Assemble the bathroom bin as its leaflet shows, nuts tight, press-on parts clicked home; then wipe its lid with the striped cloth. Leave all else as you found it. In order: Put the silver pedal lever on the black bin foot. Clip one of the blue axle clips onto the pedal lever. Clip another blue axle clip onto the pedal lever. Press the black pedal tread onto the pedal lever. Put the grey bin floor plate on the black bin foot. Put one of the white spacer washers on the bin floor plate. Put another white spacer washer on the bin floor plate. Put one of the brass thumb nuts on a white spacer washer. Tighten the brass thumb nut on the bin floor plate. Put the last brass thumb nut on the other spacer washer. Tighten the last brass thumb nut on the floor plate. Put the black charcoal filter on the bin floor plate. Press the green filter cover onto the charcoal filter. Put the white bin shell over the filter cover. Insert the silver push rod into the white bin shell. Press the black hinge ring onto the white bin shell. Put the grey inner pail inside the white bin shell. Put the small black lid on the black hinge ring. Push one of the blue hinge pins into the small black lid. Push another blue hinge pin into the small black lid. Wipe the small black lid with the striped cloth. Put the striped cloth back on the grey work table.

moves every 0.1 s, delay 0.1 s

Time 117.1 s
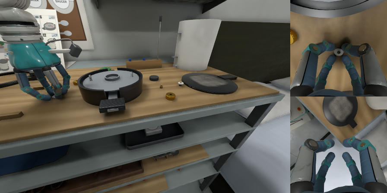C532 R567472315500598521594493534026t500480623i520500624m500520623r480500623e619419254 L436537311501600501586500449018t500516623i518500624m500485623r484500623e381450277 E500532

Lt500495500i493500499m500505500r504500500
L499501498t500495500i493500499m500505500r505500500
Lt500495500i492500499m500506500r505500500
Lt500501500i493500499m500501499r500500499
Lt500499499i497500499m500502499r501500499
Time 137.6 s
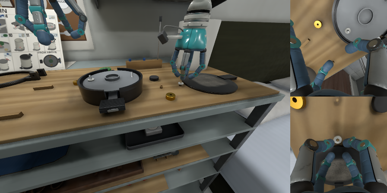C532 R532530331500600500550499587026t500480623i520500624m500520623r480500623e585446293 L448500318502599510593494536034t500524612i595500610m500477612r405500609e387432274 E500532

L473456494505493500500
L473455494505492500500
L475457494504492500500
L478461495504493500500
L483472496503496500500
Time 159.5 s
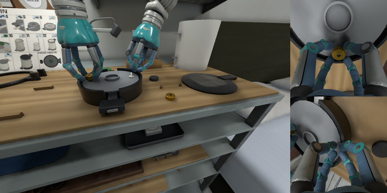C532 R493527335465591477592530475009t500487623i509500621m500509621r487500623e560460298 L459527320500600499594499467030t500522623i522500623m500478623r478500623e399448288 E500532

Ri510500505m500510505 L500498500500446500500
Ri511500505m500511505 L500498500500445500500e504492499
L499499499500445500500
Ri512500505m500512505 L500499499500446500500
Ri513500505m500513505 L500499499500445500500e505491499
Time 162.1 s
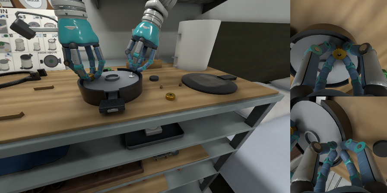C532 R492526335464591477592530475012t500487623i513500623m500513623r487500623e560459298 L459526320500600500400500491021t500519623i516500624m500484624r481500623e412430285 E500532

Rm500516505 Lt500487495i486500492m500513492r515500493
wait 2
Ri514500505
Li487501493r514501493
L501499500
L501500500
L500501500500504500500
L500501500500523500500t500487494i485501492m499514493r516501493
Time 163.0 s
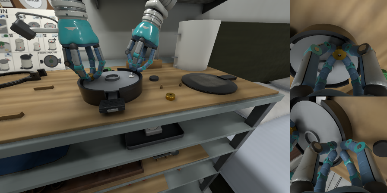C532 R492526335464591477592530475013t500487623i513500623m500513623r487500623e561459298 L459527320500600500400500493019t500517623i515500623m500485623r483500623e412431286 E500532

L500501500500543500500t500486493i483501490m499516491r518501491
L500501500500553500500t500485492i481501489m499518490r519501490
L501501500500555500500i481501489m499518490r518501490
L501500500499555500500i481501489m499518490r518501490
Ri513500505 L501500500499555500500i481501489m499518490r518501490
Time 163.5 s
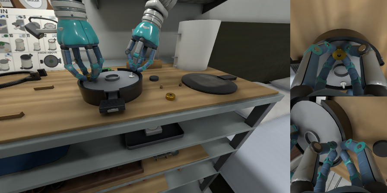C532 R492526335464591477592530475013t500487623i513500623m500513623r487500623e561459298 L459527320500600500434500575018t500517623i515500623m500485622r484500622e406436287 E500532

L501500500500556500500i481501489m499518490r518501490
L501500500500556499500t500486493i481501489m499518490r518501491
L501500500500556499500i481501489m499518490r518501491e494508501
L501500500500555500500i481501489m499518490r518501491
L502500500500556500500i481501489r518501491
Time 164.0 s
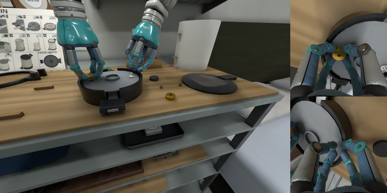C532 R492526335464591477592530475013t500487623i513500623m500513623r487500623e561459298 L459527320500600500529500596018t500516623i515500623m500485622r484500622e403441287 E500532

L501500500500556500500i481501489r518502491
L501500500500555500500i481502489r518502491
L502500500500556500500i481502489r518502490e497507501
L501500500500556500500i481502489r518502490
L501500499500555500500i481502489r518502490
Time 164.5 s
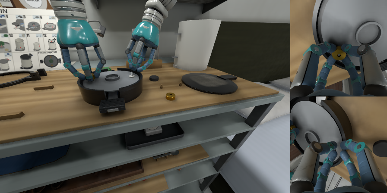C532 R492525335464591477592530475013t500487623i513500623m500513623r487500623e561459298 L459527320500600500597500523018t500516623i515500623m500485622r484500622e400446288 E500532

L501500499500555500500i481502489r518502490
Ri513500505 L501500499499556500500i481502489r518502491e498505501
L501500499500555501500i481502489r518502491
L501500499500555501500i481502489r518502491
Ri512500505 L500499499500555500500i481502489r518502490
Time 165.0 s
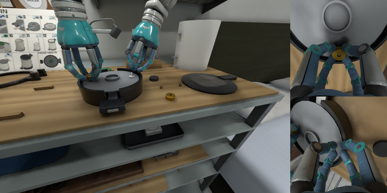C532 R492526335464591477592530475013t500487623i513500623m500513623r487500623e561459298 L459527320500600500570500428018t500516623i515500623m500485623r483500622e399449288 E500532

L500499500500555500500i481502489r518502490
L500500500500555500500i481502489r518502490
L500499500500555500500i481502489r518502490e500504501
L500499500500555500500i481502489r518502490
L500499500500555501500i481502489r518502490
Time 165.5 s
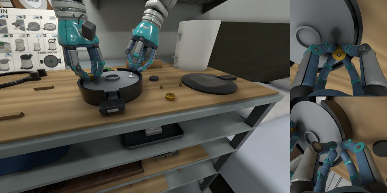C532 R492526335464591477592530475013t500487623i513500624m500514623r487500623e560459298 L459527320500600500475500403018t500516623i515500623m500485623r483500622e397453289 E500532

Ri513500504m500515504 L500499500500555500500i481502489r518502490
L500499500500551500500i481502489r518502490e499503500
Rm500514504 L499499500500532500500i481502489r518502490
Li481502489r518502490
Li481502489r518502490
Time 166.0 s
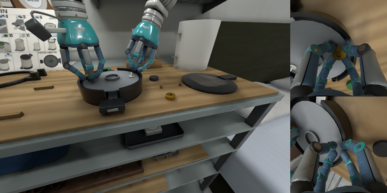C532 R492526335464591477592530475014t500487623i513500623m500514623r487500623e560459298 L459527320500600499418500442018t500516623i515500623m500485623r484500622e397454289 E500532

Li481502489r518502490
Ri512500504m500513505 Lt500489495i485502492m500514493r514502493
Lt500496499i495501498m500505498r505501498
Lt500501500i501500500m500499500r499500500
Lt500502500i502500500m500498500r498500500
Lt500503500i503500500m500497500r497500500
Lt500503500i503500500m500497500r497500500
Rm500512505
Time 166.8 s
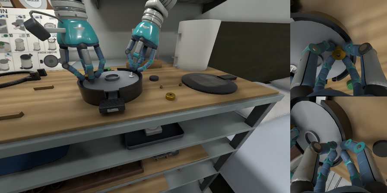C532 R492526335464591477592530475013t500487623i513500623m500514623r487500623e561459298 L459527320500600499419500442026t500520623i519500623m500481623r480500623e397454289 E500532

Li502500500m500498500
L501499500t500501500i502500500m500498500r499500500
hold
Lr499500500
Rm500512505 L500498500
L500497500500497500500
L500498500500478500500
L500499500500457500500
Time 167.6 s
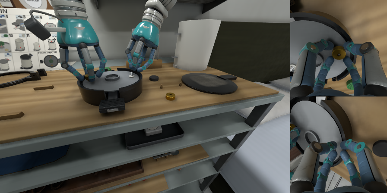C532 R492526335464591477592530475013t500487623i513500623m500513623r487500623e560459298 L459526320500600499422500437030t500522623i522500623m500478623r478500623e397454289 E500532

L500499500500447500500
Ri511500503 L500499500500445500500e501493499
Rm500512504 L500499500500445500500
L500499500500446500500
L500500500500445500500e502493499
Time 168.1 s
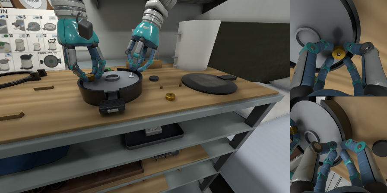C532 R492526335464591477592530475013t500487623i514500623m500513623r487500623e560459298 L459527320500600499510500400030t500522623i522500623m500478623r478500623e398452289 E500532

Ri510500504 L500499500500445500500
Rm500511505 L500499500500445500500
Ri509500504 L500499500500445500500
L500499500500446500500e502493499
L500500500500446500500
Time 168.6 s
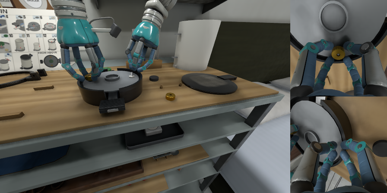C532 R493526335464591477592530475013t500487623i514500623m500513623r487500623e560459298 L459527320500600499590500457030t500522623i522500623m500478623r478500623e399448288 E500532

L500499500500445499500
Ri508500504 L499499500500445500500e502492498
L499499500500445500500
Rm500511504 L501499500500445500500
Ri508500503 L500499500500445500500e505491499
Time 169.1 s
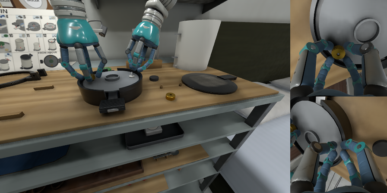C532 R492526336464591477592530475013t500487623i514500624m500513624r487500623e560459298 L459526320500600500583500555030t500522623i522500623m500478623r478500623e401444288 E500532

L500499500500445500500
L500499500500445500500
L500500500500446500500
Rm500511503 L500500500500445500500e507491499
Ri507500503 L500499500500445500500
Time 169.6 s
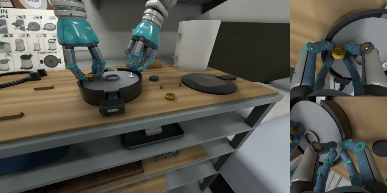C532 R493526335464591477592530475013t500487623i514500624m500513624r487500623e561459298 L459527320500600500496500600030t500522623i522500623m500478623r478500623e404440287 E500532

L500499500500445500500
L500499500500445500500e509489498
L500499500500446500500
L500499500500445500500
L500499500500445500500
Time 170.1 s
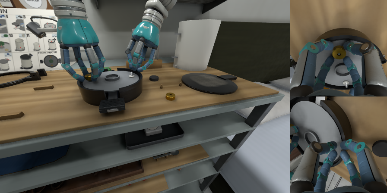C532 R492526336464591477592530475013t500487623i513500623m500514623r487500623e561459298 L459527320500600500412500548030t500522623i522500623m500478623r478500623e408434286 E500532

Ri507500503m500510504 L500499500500449500500
L500499500500468500500
hold
L500499500500498500500
Lt500495500i496500500m500504500r503500500
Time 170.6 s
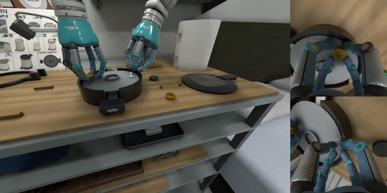C532 R493526336464591477592530475013t500487623i513500623m500514623r487500623e561459298 L459527320500600500400500491030t500522623i522500623m500478623r478500623e411431286 E500532

Lt500494500i495500500m500505500r504500500
Lt500494500i495500500m500505500
Rm500509504 Lt500499499i495500500m500505500r504500500
Li495500500m500505500r499500500
Lm500500499r499500500
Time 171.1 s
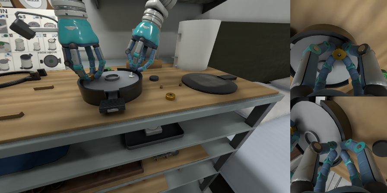C532 R493526336464591477592530475013t500487623i513500623m500513623r487500623e561459298 L459526320500600500400500490022t500519624i516500624m500483624r481500623e411431286 E500532

Lt500492497i493500496m500508496r508500496
Ri506500503 Lt500487495i487500493m500514493r516500493
Li487500492m500514493
Lm500514493r514500494
L500499500
hold
Li488500494
L500500500
Rm500508504 L500501500500504499500
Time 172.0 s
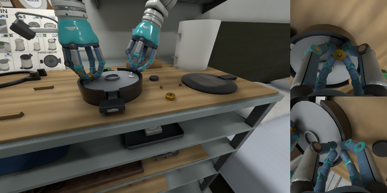C532 R493526336464591477592530475013t500487623i513500623m500513623r487500623e561459298 L459527320499600500400499490019t500517623i515500623m500484623r482500623e411431286 E500532

L500501500500523499500
L500501500500543500500t500488494i486500493m500515492r515500493e494509503
L500501500500553500500t500486493i484500491m500517490r517500491
L500501501500556500500t500485492i482501490m500519490r519500490
L501501501500556500500
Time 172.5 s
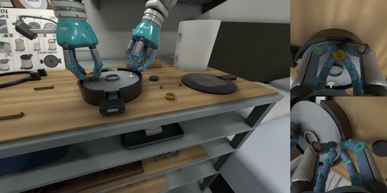C532 R493526336464591477592530475013t500487623i513500623m500513623r487500623e561459298 L459527320500600500414500551018t500517623i514500623m500485622r482500622e407436286 E500532

L501501500500555500500i482501490
L501500500500555500500i482501490r518500491
Ri505500502 L501500500500556500500e496509502
L502500500500556500500
L502500500500556500500
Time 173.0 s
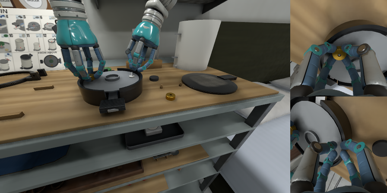C532 R493526336465591477592530475013t500487623i513500623m500513623r487500623e561459298 L459527320500600500500500600018t500516623i515500623m500485623r483500622e403440287 E500532

L501500500500556500500
L501500500500555500500
L502500499500556500500e498507502
L501500499499555500500
L501500499499556500500
